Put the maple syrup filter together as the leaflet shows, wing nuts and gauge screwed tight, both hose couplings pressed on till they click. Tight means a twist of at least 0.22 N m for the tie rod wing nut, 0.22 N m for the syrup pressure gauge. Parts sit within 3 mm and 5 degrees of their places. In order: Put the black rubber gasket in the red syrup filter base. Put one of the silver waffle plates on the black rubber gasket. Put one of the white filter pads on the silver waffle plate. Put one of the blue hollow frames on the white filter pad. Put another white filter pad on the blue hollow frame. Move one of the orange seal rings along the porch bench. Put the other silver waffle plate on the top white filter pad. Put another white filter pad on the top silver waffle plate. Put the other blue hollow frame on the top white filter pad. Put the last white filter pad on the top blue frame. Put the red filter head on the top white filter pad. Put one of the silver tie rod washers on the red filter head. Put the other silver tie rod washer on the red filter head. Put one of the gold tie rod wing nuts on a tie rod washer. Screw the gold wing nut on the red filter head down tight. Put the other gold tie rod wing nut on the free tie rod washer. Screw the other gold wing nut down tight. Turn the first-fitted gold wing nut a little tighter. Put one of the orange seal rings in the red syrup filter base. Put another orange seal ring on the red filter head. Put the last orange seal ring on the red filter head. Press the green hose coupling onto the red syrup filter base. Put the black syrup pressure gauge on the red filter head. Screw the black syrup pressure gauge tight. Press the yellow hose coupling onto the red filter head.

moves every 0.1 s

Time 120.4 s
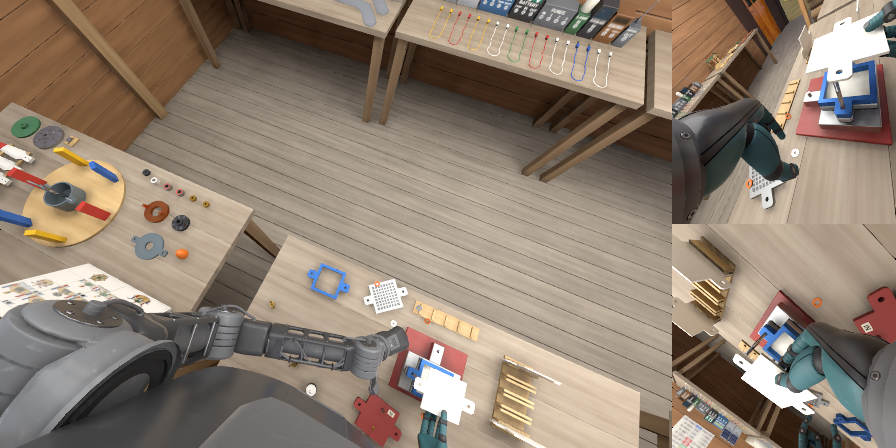C571 R579707178538500592513599495000t515538624i521553626m504552625r487550622e605613153 L546714224500600500404500473029t515484624i515423626m507456574r490459566e435647237

R499501500500501501500
hold
hold
Rt499514496r500498499
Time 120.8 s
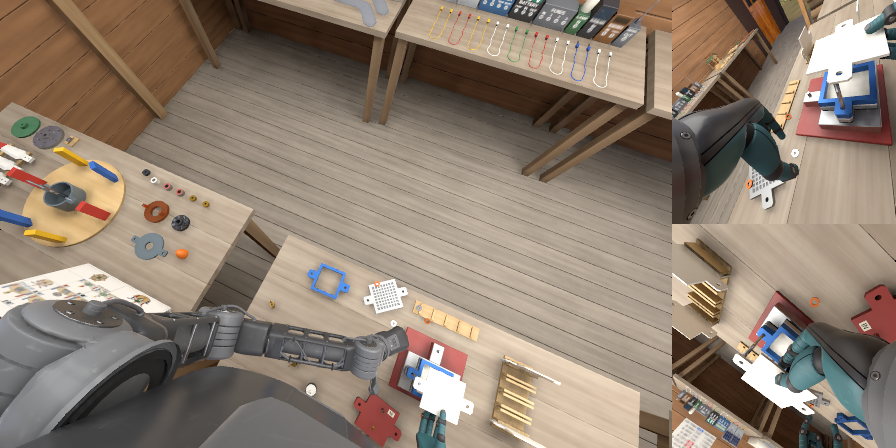C571 R579708178540500592511599495000t515538624i521553626m504552625r487550622e605614153 L547714224500600500404500473029t515484624i515423626m507456574r490459566e435647237

hold
hold
hold
R502502503499501500500
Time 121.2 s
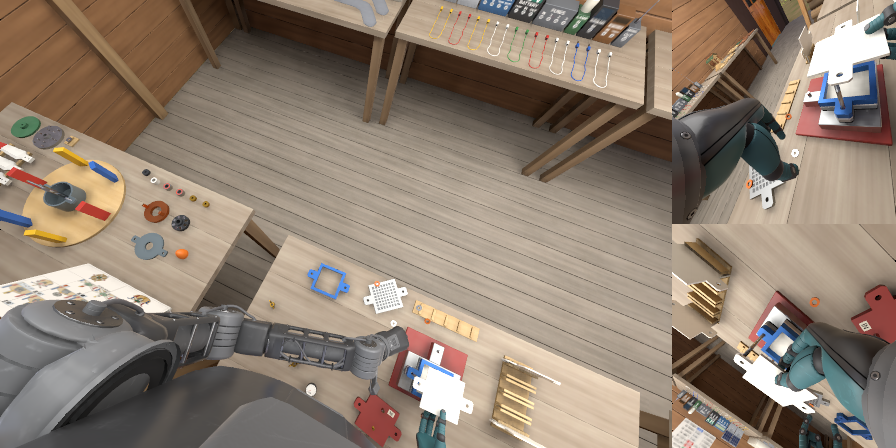C571 R579708178540500592511599495000t515538625i521553626m504552625r487550621e605614153 L546714224500600500404500473029t515484624i515423626m507456574r490459566e435647237

R504503505499502500500
R504503504499502500500
hold
hold
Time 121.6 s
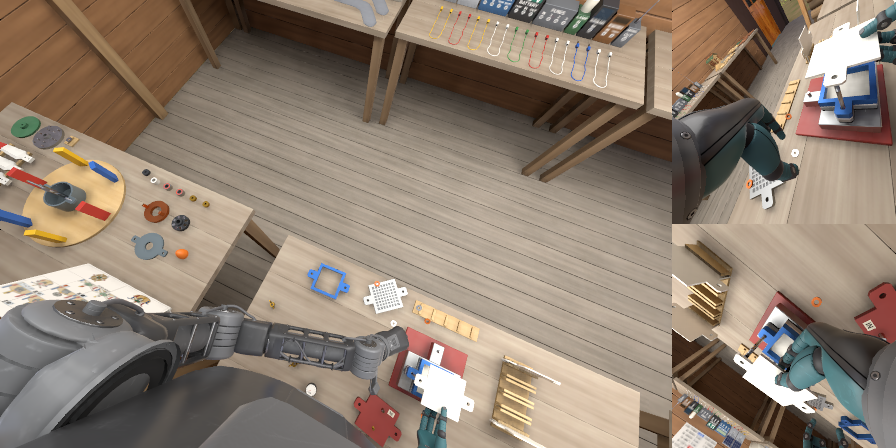C571 R580709179542501591511599493000t515538625i521553626m504552625r487550621e605614154 L546714224500600500404500473029t515484624i515423626m507456574r490459566e435647237

R500500501
hold
hold
hold
R501503500502501500500
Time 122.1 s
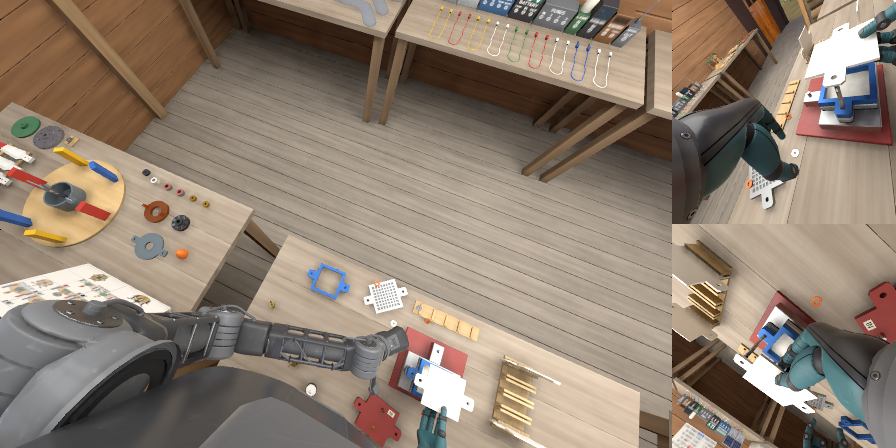C571 R580709179542501591511599493000t515538625i521553626m504552625r487550621e605614154 L546714224500600500404500473029t515484624i515423626m507456574r490459566e435647237

R501505500504502499500
R499505499
R499504499502501500500
R501503499
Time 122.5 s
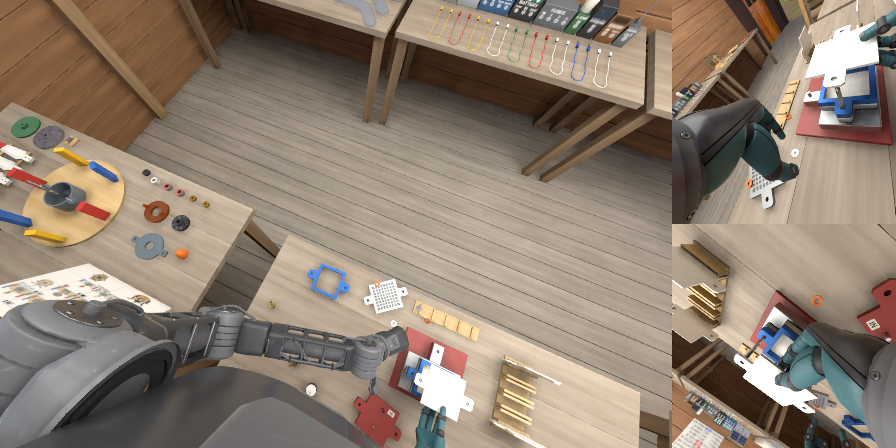C571 R580711179543497590512599497000t515538625i521553626m504552625r487550621e603616154 L546714224500600500404500473029t515484624i515423626m507456574r490459566e435647237

R501502500500500500500
R501501501
R500502502
R500504501
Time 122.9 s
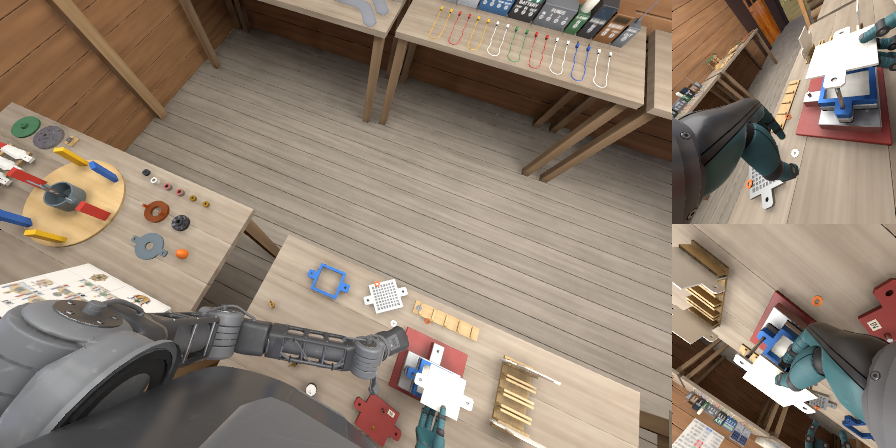C571 R581712179543497590512599497000t515538625i521553626m504552625r487550621e602617154 L547714224500600500404500473029t515484624i515423626m507456574r490459566e435647237

R500506500
R500505500
hold
hold
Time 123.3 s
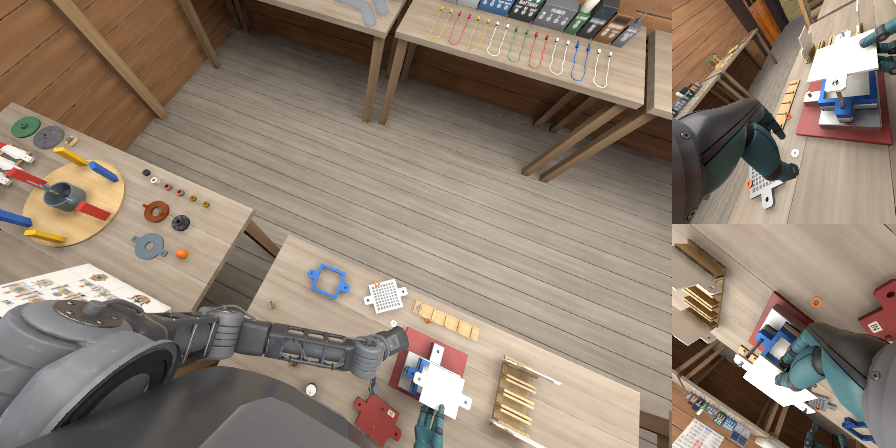C571 R580713179543497590512599497000t515538625i521553626m504552625r487550621e601618155 L546714224500600500404500473029t515484624i515423626m507456574r490459566e435647237

hold
hold
R500501500t499508497i500495498m500499499r500499500
R500502500t501500500i500499500m500499500r500499500
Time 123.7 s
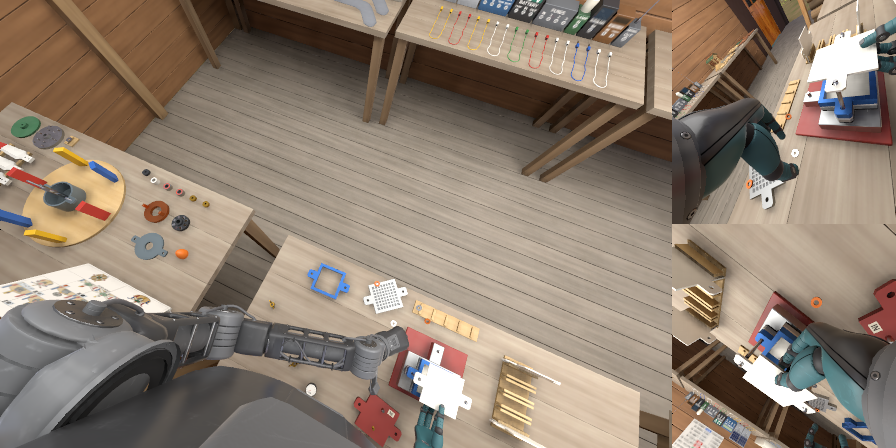C571 R580714179543497590512599497000t515538625i521553626m504552625r487550622e601618155 L547714224500600500404500473029t515484624i515423626m507456574r490459566e435647237

Rt500498500i500502500m500502500r500502500
R500502500499500501500t500496500i500504500m500504500r500504500
R500507500495500505500t499493499i500509499m500508499r500509500
R500513500491499510500i500509499m500509500r501508499
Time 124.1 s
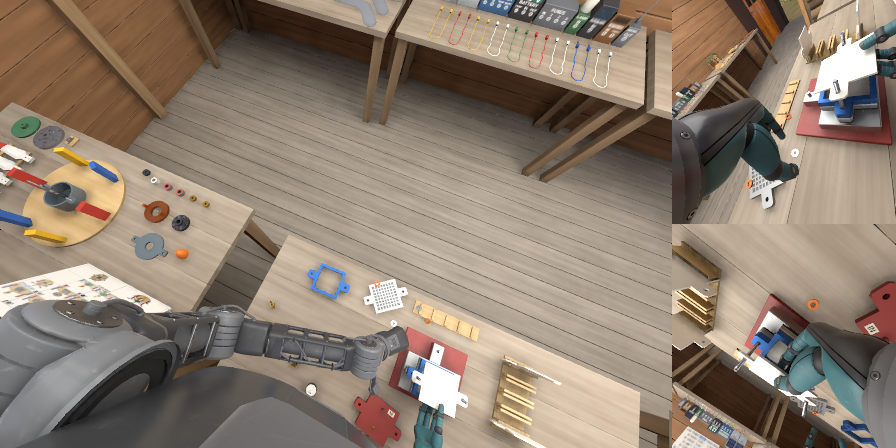C571 R580716179543503590507599493011t515532625i521559625m504557625r487556621e602618155 L546714224500600500404500473029t515484624i515423626m507456574r490459566e435647237

R501516500488499513500t500498500i500505500r500508500
R500516499487499514500m500503501
R498512495490499510500r500503501
R496507490494499506500i500499500
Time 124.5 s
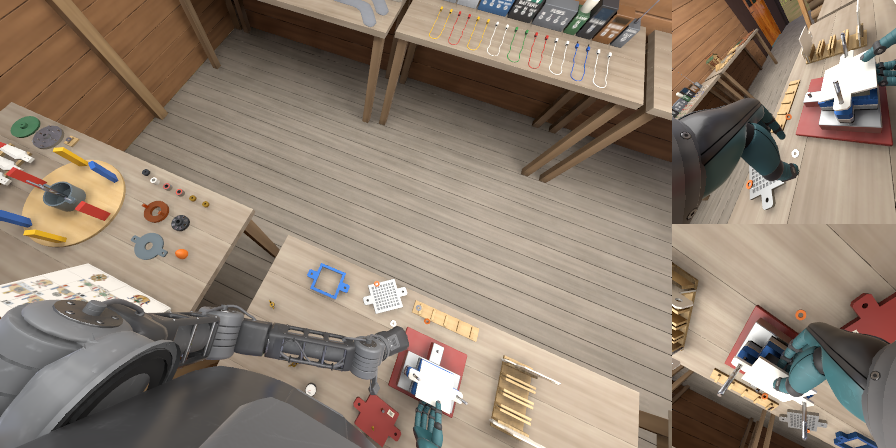C571 R580722178540523589492597479013t515531625i521562625m504557623r487562621e606613156 L547714224500600500404500473029t515484624i515423626m507456574r490459566e435647237

R493501487m500506502
R493493486498500501500
R493479485496500502500
R495465486493500503500m500499500
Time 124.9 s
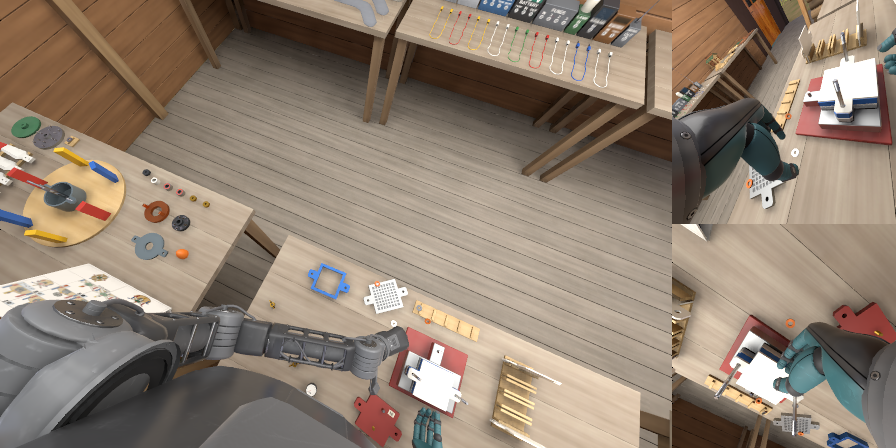C571 R577717172539530587488595472016t515531625i521562625m504563626r488562622e608610153 L546714224500600500404500473029t515484624i515423626m507456574r490459566e435647237

R496454487490500505500
R495451489488500506500
R496457492489500505500
R497468495491499504500
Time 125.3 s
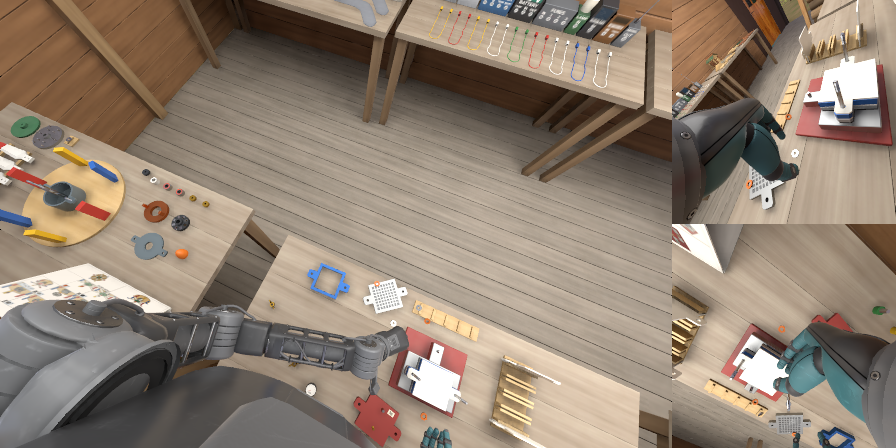C571 R575699167537547580481588457015t515531625i521562625m504562625r488562622e615589147 L547714224500600500404500473029t515484624i515423626m507456574r490459566e435647237

R498483498
R500494499499500501500
hold
hold
hold
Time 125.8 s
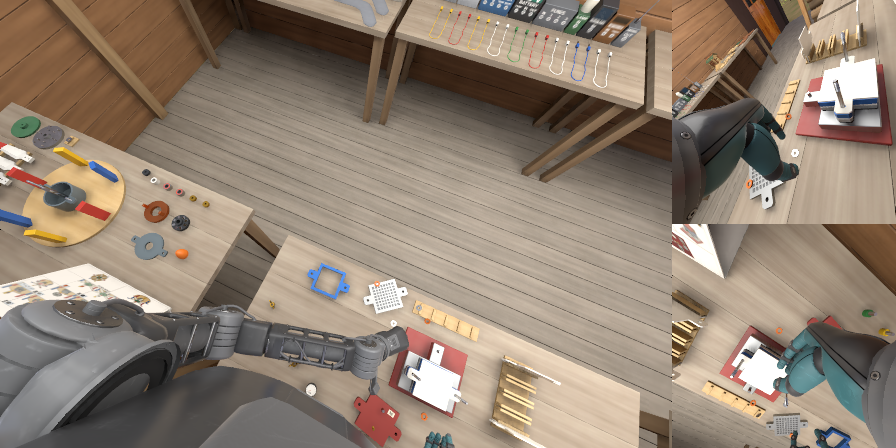C571 R575697167536550579480587455015t515531625i521562625m504561625r488562622e616583146 L546714224500600500404500473029t515484624i515423626m507456574r490459566e435647237

hold
B500498495
B501493482
B501487463
B501481448
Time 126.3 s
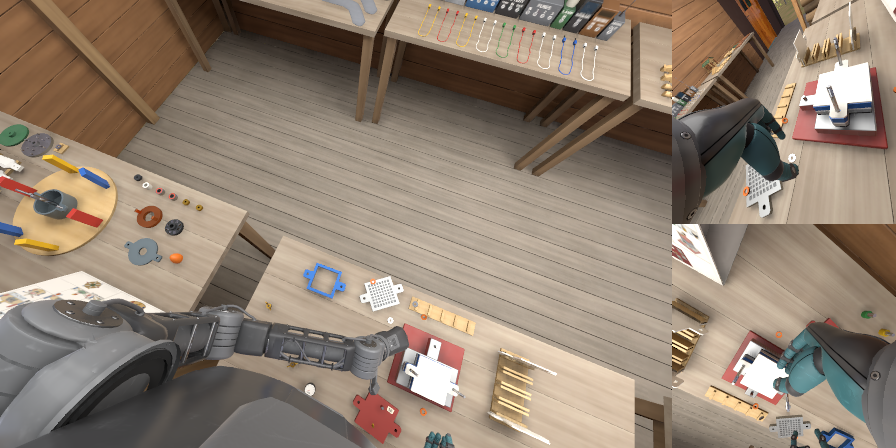C570 R574697166537549579479587455015t515531625i521562625m504561625r488562622e615584144 L547715224500600500403500475029t515484624i515423626m507456574r490459566e436648239

B502478439
B503478439
B503481447
B503486462
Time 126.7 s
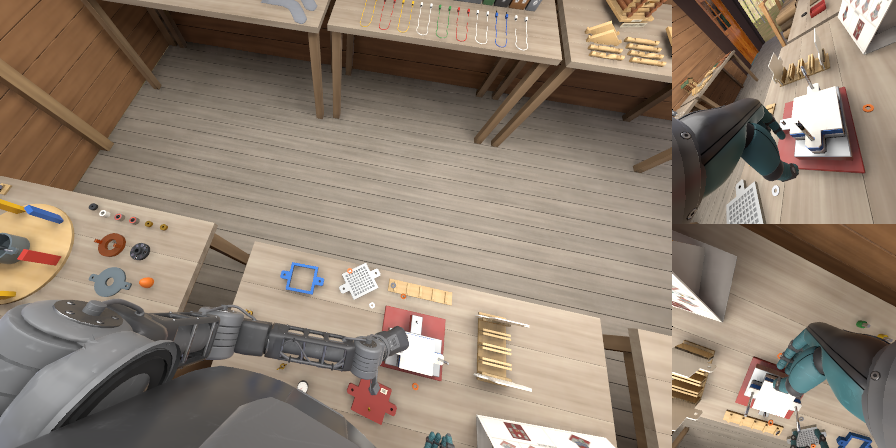C571 R575699163538549578479587455015t515531625i521562625m504561625r488562622e616586141 L548717222500600500403500476029t515484624i515423626m507456574r490459566e437650238

R499500501 B502493482
hold
hold
hold
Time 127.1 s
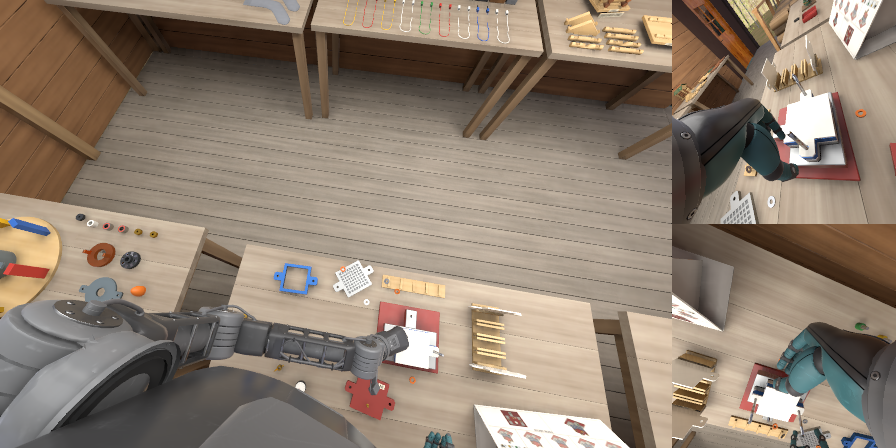C571 R575696168534550580480587455015t515531625i521562625m504561625r488562622e617582148 L546713225500600500404500472029t515484624i515423626m507456574r490459566e435646237

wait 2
Li500499500
Lt500505501i500493501
Lt500515501i500483501
Lt500522500i500480500
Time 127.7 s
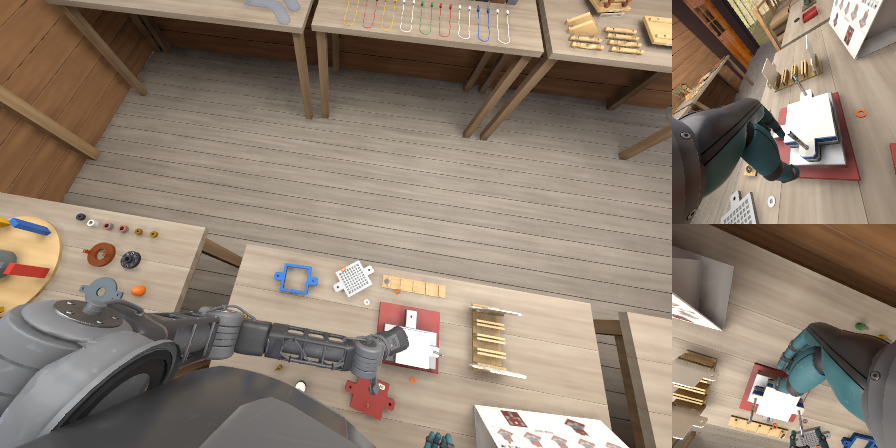C571 R575696168535550580480587455015t515531625i521562625m504561625r488562622e617582148 L546713225500600500404500472038t515489625i515415627m507456574r490459566e435646237

Lt500522498i500481497
Lt500515497i501488497
hold
Lt500503499
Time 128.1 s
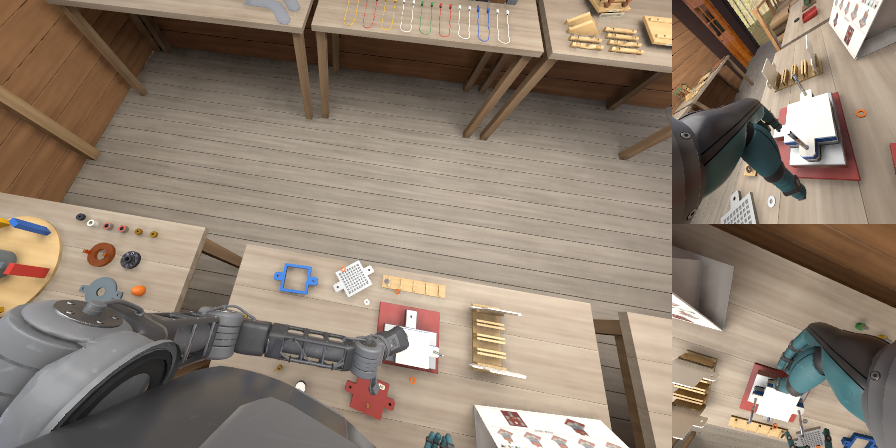C571 R575696168535550580480587455015t515531625i521562625m504561625r488562622e617582148 L546713225500600500404500472067t515510623i515399625m507456574r490459566e435646237

hold
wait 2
L499501502t500498501i499501500
L493504511500498500500t500484501i499512500
L486509522500496500500t500483499
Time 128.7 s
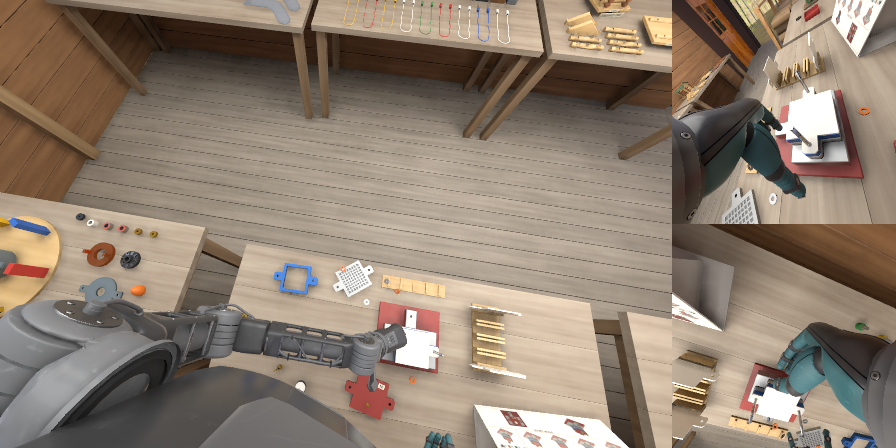C571 R575696168535550580480587455015t515531625i521562625m504561625r488562622e617582148 L544714228500600500405500470057t515503625i515406626m507456574r490459566e434646237

L478514534500495500500
L473518544500493500500t500492493i500508488
L470519550500492500500t501490486i501511482
L469520550500492500500t501490485i501510484e477496519
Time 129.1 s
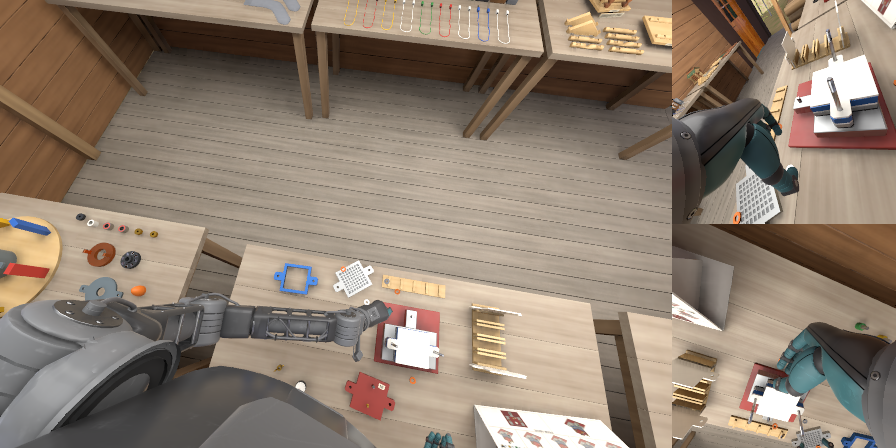C571 R575696168534550580480587455015t515531625i521562625m504561625r488562622e617582148 L532722246500600500408500461034t516488614i515421612m507456574r490459566e424646243

L469520550500492500500t501489489i501509492e479495519
L469520551500492500500t500497497i500501500e481494516
L469520550500492500500t500491498i501508498m500500498r500500498e484494514
L469520550501492500500t500496500i500504500m499500500r500501500e486494514
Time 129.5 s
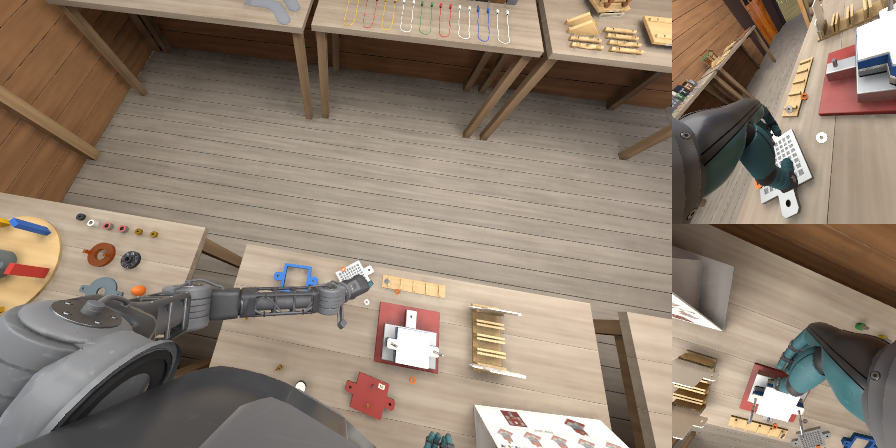C571 R575696168535550580480587455015t515531625i521562625m504561625r488562622e617582148 L519731268500600500413500450022t516479607i517428607m507456574r490459565e416643250

L470520549501492500500
L471518545500493500500t500499499i500503499m500501500r500500501
L478514534500494500500t501493497i502509496m500500497r500499498
L485509523500496500500t500502499i500501499m501500500r500499500
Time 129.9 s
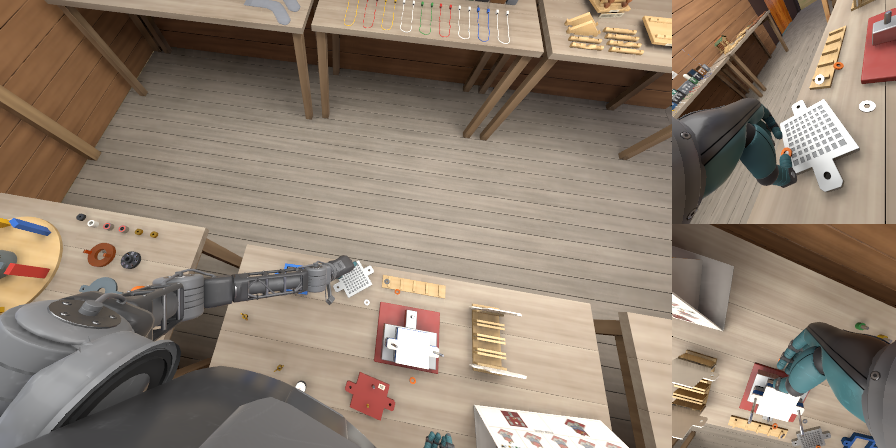C571 R575696168535549580480587455015t515531625i521562625m504561625r488562622e617582148 L509737283500600500418500443016t516475606i517432606m506457573r490460565e412641255

L494505511t500502501i499497502m500500501r500500501
L497502506
hold
Li500499500
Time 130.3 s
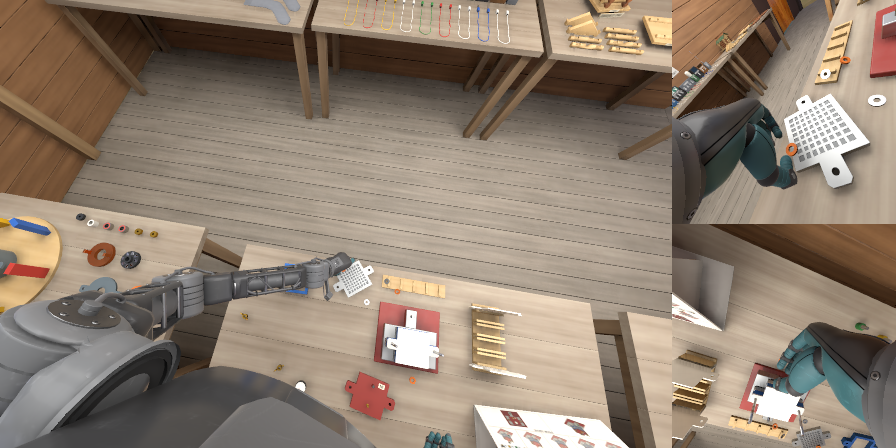C571 R575696168535550580480587455015t515531625i521562625m504561625r488562622e617582148 L507739286500600500419500442019t516477607i517429608m506457574r490460566e412641256

L500500500
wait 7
L503507503
L506514505
L507514504
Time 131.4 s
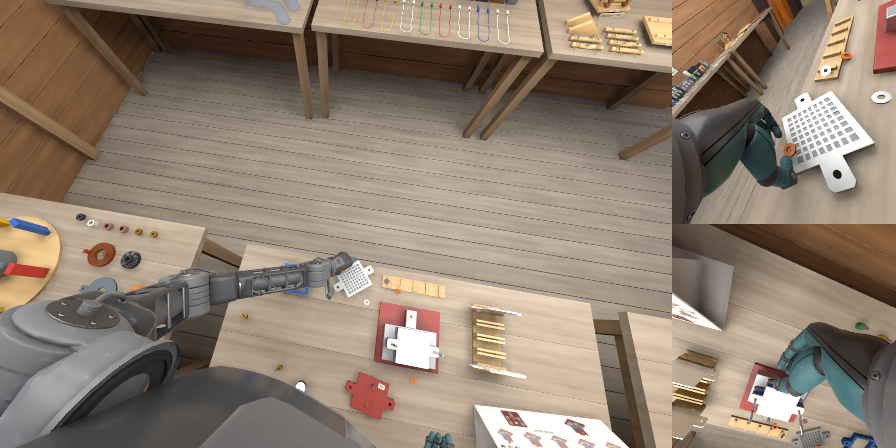C571 R575696168535549580480587455015t515531625i521562625m504561625r488562622e617582148 L509742288500600500419500442019t516477607i517429608m506457574r490460566e415642256

L503510502
L501506501
L500503501
hold
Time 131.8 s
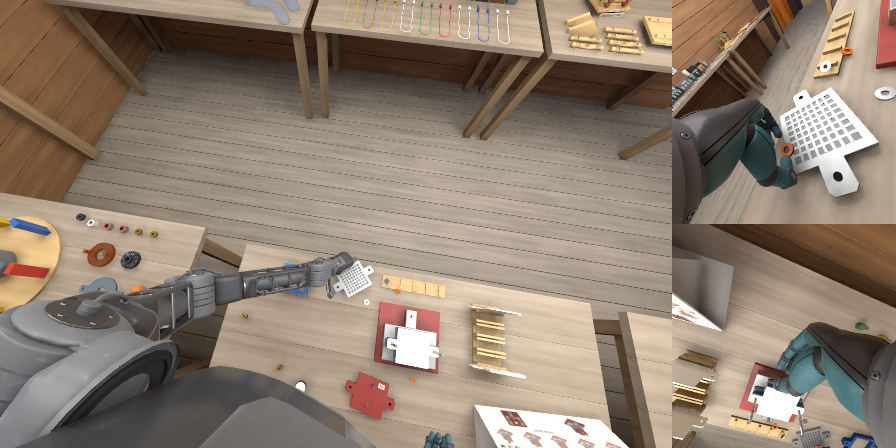C571 R575696168535550580480587455015t515531625i521562625m504561625r488562622e617582148 L509744288500600500419500442019t516477607i517429608m506457574r490460566e418643256

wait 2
L500501500
L500503500
L500504500
L500505500
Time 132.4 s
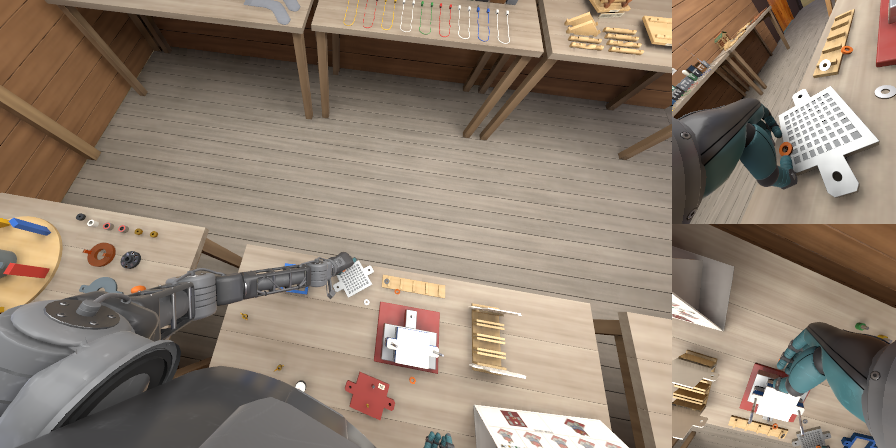C571 R575696168535550580480587455015t515531625i521562625m504561625r488562622e617582148 L509746288500600500419500442019t516477607i517429608m506457574r490460566e419643255

L500505500
L500500500
hold
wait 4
L499500500t501497500i500502500
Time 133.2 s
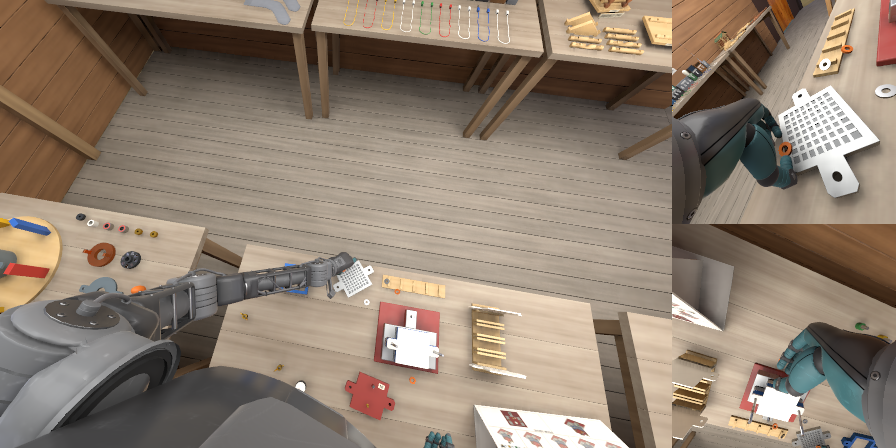C571 R575696168535550580480587455015t515531625i521562625m504561625r488562622e617582148 L509746288500600500419500442019t516477607i517429608m506457574r490460566e419643255

Lt501495500i500505500
hold
Li501505500
Lt500498500i500505500
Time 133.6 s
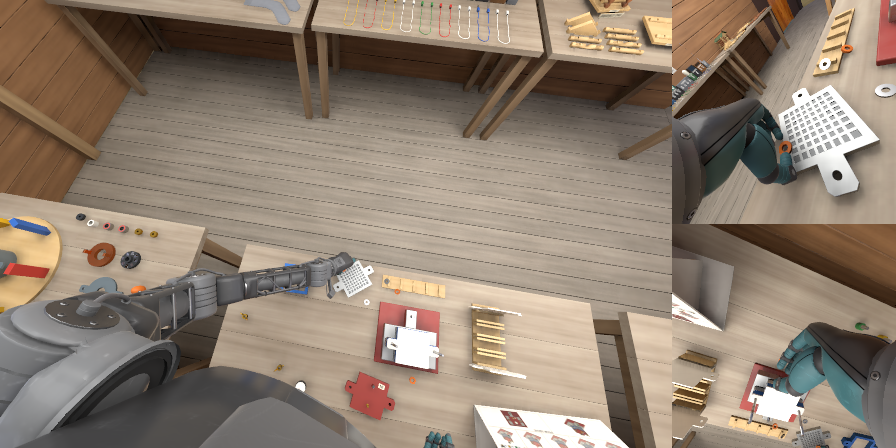C571 R575696168535550580480587455015t515531625i521562625m504561625r488562622e617582148 L509746288500600500419500442012t517473607i517434608m506457574r490460566e419643255

Li500505500
Lt500498500i500505500
Lt500497500i500505500
Lt500498500i500501500
L500501500t500498498i500502498m500500499r500500499
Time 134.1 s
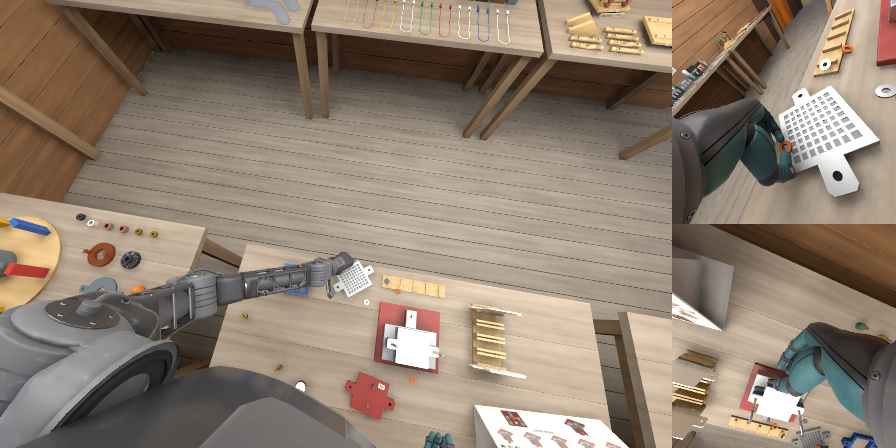C571 R575696168535550580480587455015t515531625i521562625m504561625r488562622e617582148 L509746288500600500419500442008t517471607i518439608m506457574r490460566e419643255

Lt501497498i501503498m500500497r500500497
L500501500
Lm500500497r500500497
Lm500500497r500500497
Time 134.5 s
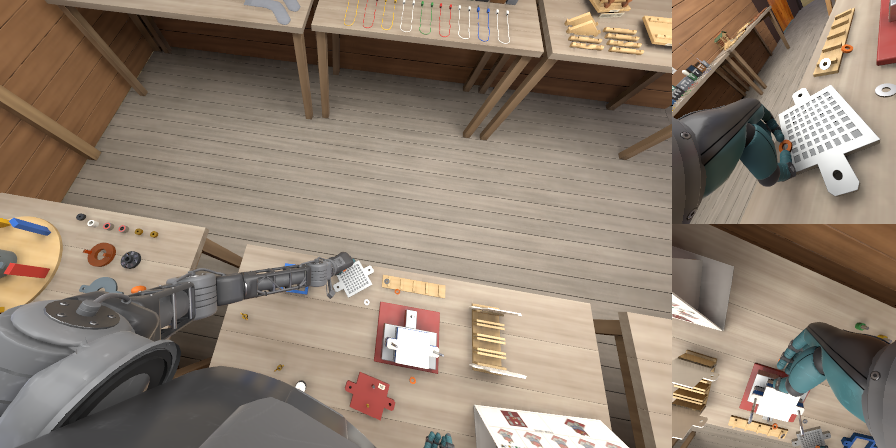C571 R575696168535550580480587455015t515531625i521562625m504561625r488562622e617582148 L509746288500600500419500442007t518470607i518439608m506457571r490460563e419643255

Lm500500497
Lm500500497r500500497
hold
Lm500500497r500499497
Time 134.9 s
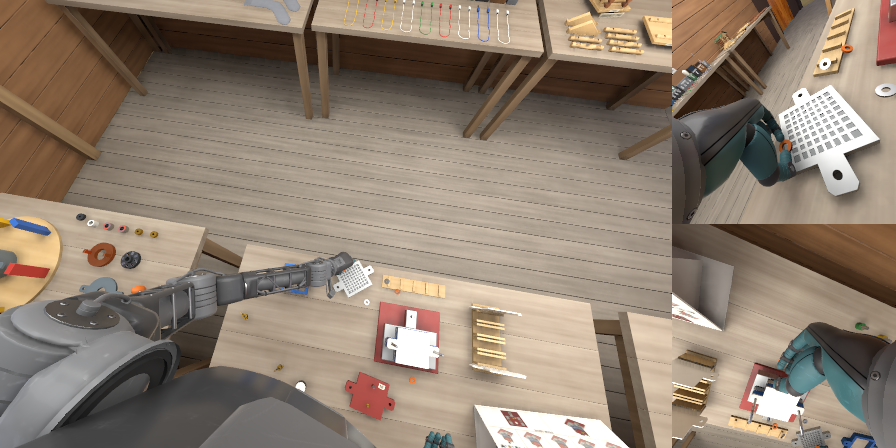C571 R575696168535550580480587455015t515531625i521562625m504561625r488562622e617582148 L509746288500600500419500442007t518470607i518438608m506457567r490460559e419643255

hold
hold
L501498500t499498498m500499499r500499499
L500493500
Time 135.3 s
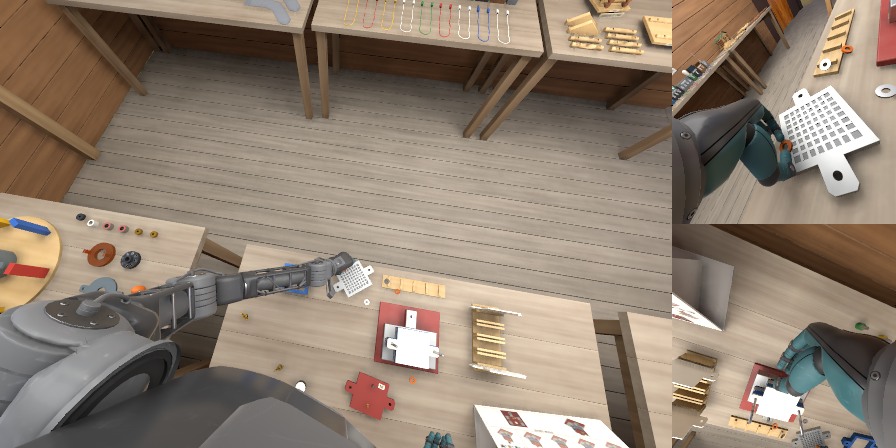C571 R575696168535550580480587455015t515531625i521562625m504561625r488562622e617582148 L509746288500600500419500442007t518470607i518438608m506456565r490458558e419643255

L500484500t499497498i500506498
L500477499
L502480486500507500500
L506490468500518500500
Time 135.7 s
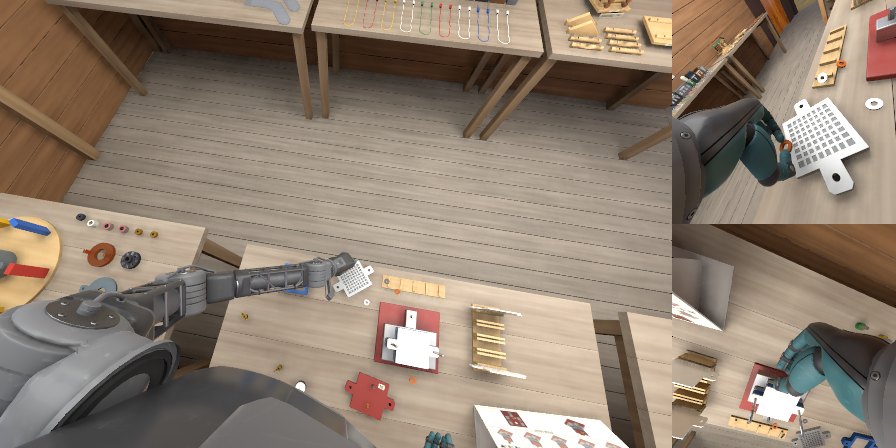C571 R575696168534549580480587455015t515531625i521562625m504561625r488562622e617582148 L509737284500600500415500448007t518469606i518439609m506456565r490458557e413641257

L508500453500527500500
L510508445500531500500
L510512442500532500500
L510513442499532500500
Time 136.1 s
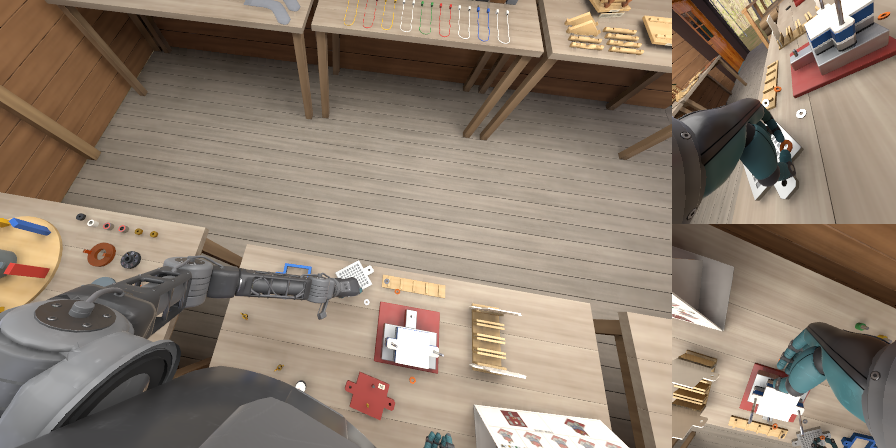C571 R575696168535550580480587455015t515531625i521562625m504561625r488562622e617582148 L514741261500600501401500490007t518469606i518439609m506456565r490458557e415639263

L508510454499527500500
L505508468500519500500
L503505481500511500500
L501502490499506500500
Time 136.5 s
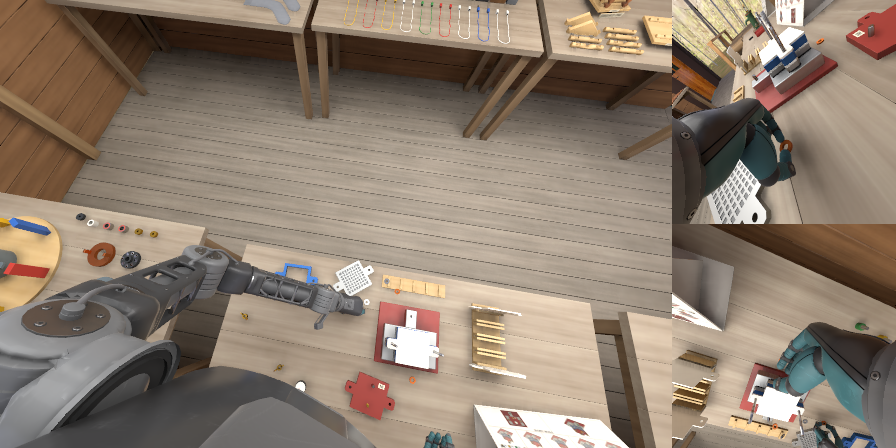C571 R575696168535550580480587454015t515531625i521562625m504561625r488562622e617582148 L516744249500600501401500514007t518469606i518439609m506456565r490458557e423639269

L501500498
hold
hold
hold
hold
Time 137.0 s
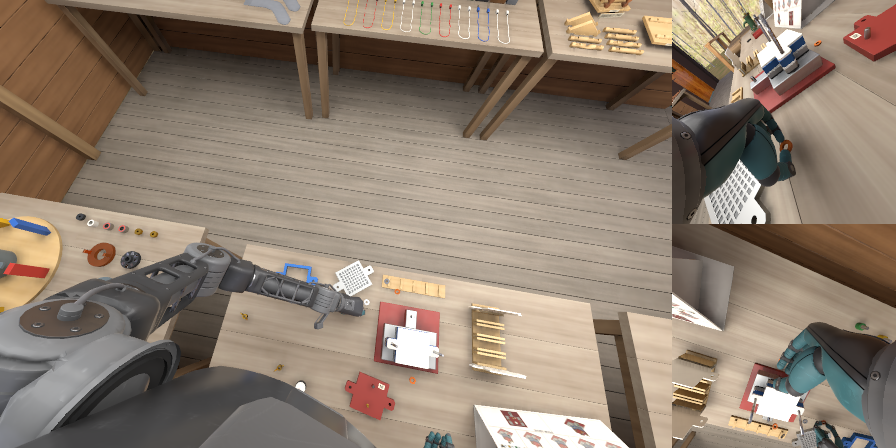C571 R575696168535550580480587455015t515531625i521562625m504561625r488562622e617582148 L516744248500600500401500515007t518469606i518439609m506456565r490458557e424638270

hold
L500504500
L500508500
L500510500
L499509500
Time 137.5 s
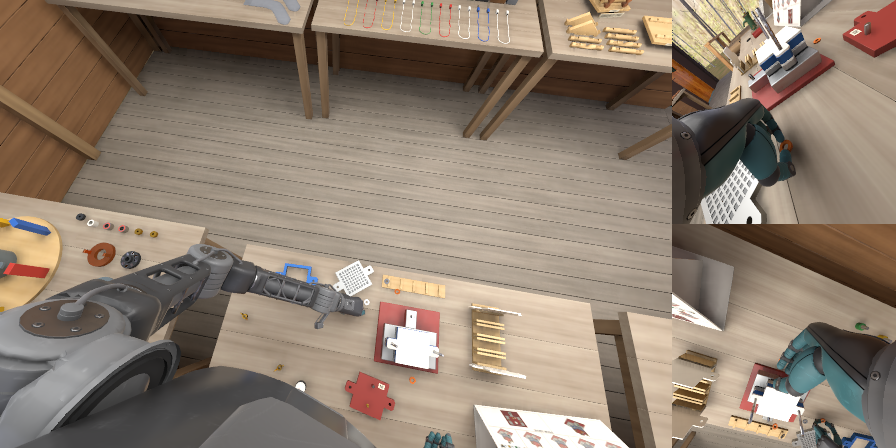C571 R575696168535550580480587455015t515531625i521562625m504561625r488562622e617582148 L516746249500600500401500515007t518469606i518439609m506456565r490458557e426639269

L500505500t499498499i501506496
hold
hold
hold
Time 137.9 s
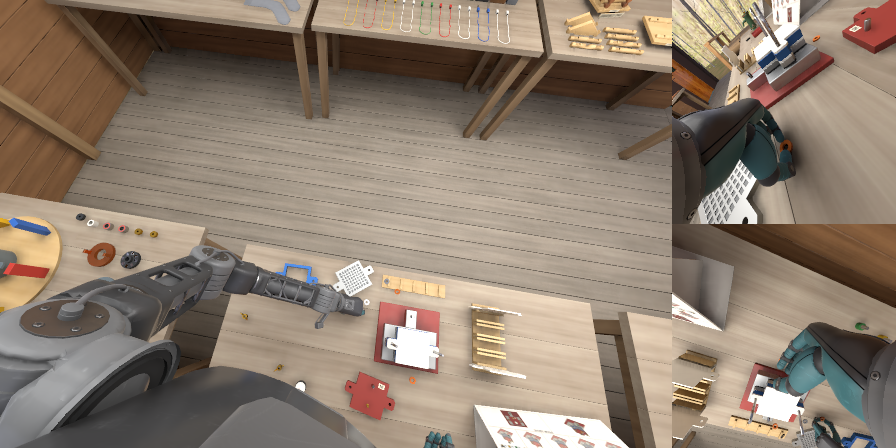C571 R575696168535550580480587455015t515531625i521562625m504561625r488562622e617582148 L516747248500600500401500515007t518470607i518439608m506456565r490458557e427639269

L499501500
L500503500
L500504500
L500504500
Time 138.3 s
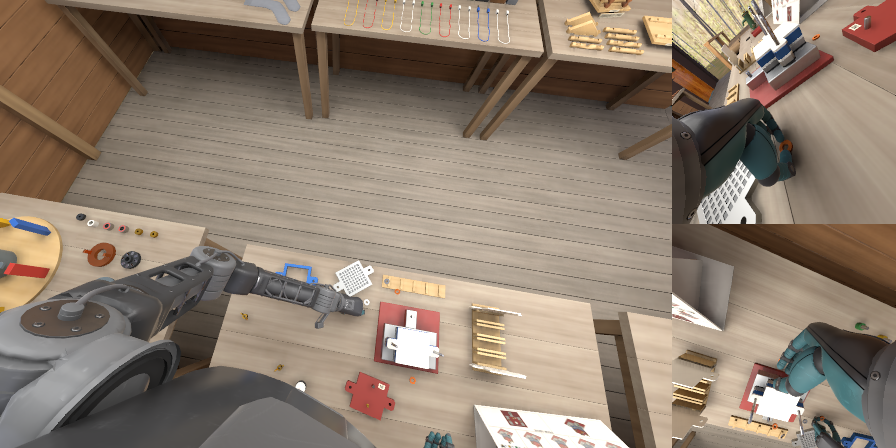C571 R575696168535550580480587455015t515531625i521562625m504561625r488562622e617582148 L516748249500600500401500515007t518469607i518439608m506456565r490458557e427639268

L500500500
hold
hold
hold
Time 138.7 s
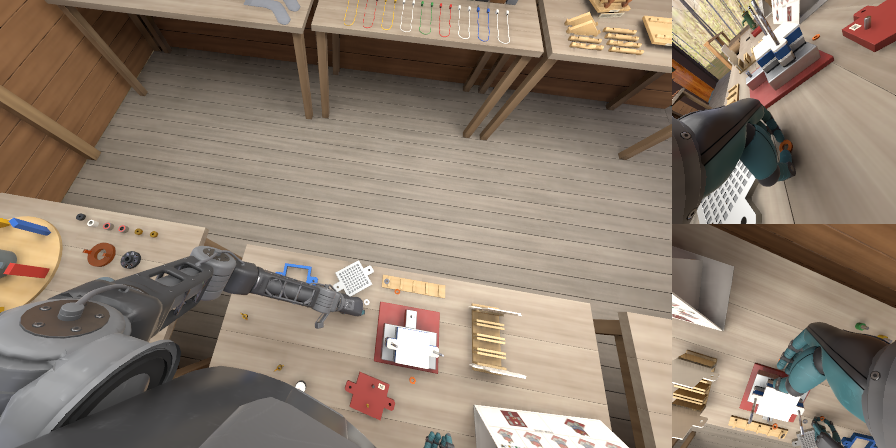C571 R575696168535550580480587455015t515531625i521562625m504561625r488562622e617582148 L516748249500600500401500515007t518469607i518439608m506456565r490458557e427639268

hold
hold
L500499500t499499499i501504499
Lt500499500i500501500
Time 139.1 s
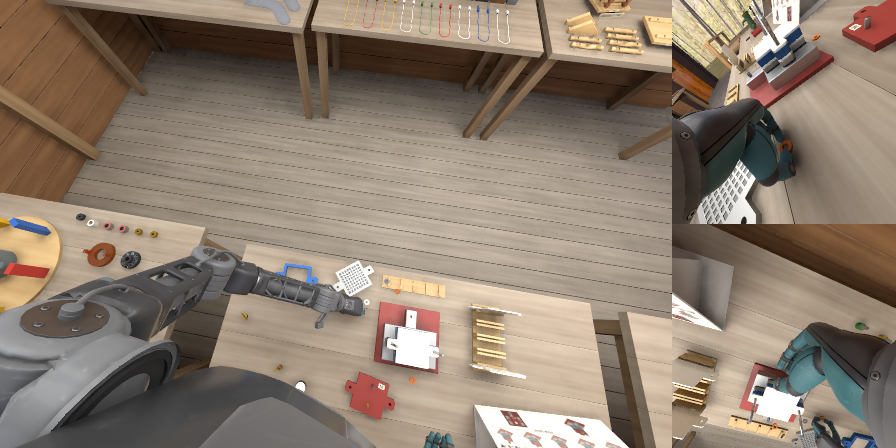C571 R575696168535550580480587455015t515531625i521562625m504561625r488562622e617582148 L516748249500600500401500515007t518469607i518439608m506456565r490458557e427639268

L500499500t500502500i500498500
L500499500t500504500i499496499
L500494500t500508501i499491500m500500502r500500501
L500487500t499506501m500501505r500501505
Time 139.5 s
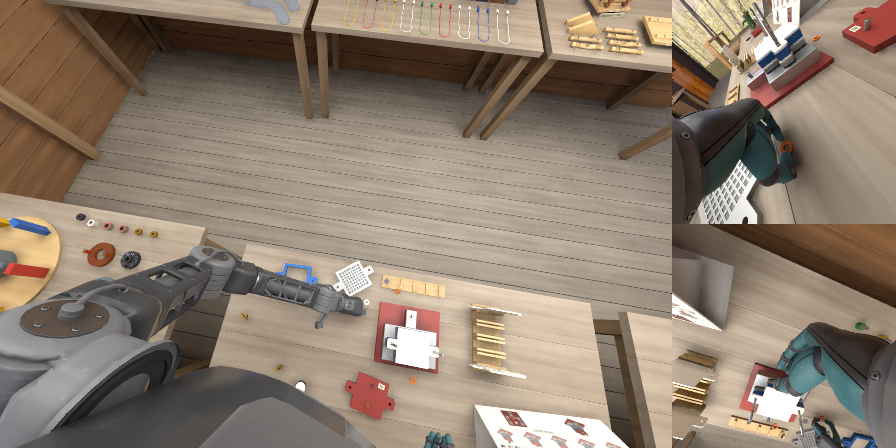C571 R575696168535550580480587455015t515531625i521562625m504561625r488562622e617582148 L516747248500600500401500515013t518474607i517435607m506456565r490458557e426639269

L500476500t499503499m500500506
L500466500m500500506r500501506
L500456500m500500505r500501504
L501452500r500501503
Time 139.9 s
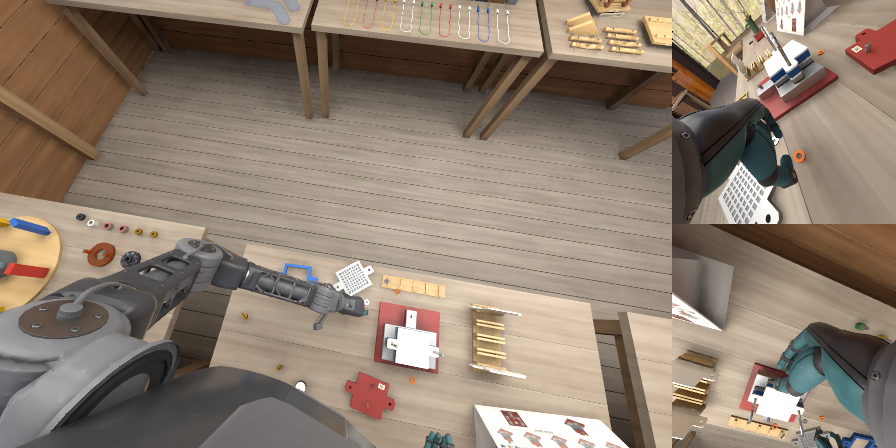C571 R575696168534550580480587455015t515531625i521562625m504561625r488562622e617582148 L516733248500600500401500515018t517477606i517430608m506456572r490459564e419636273

L501460500
L500472499r500500501
L500485500
L500493500
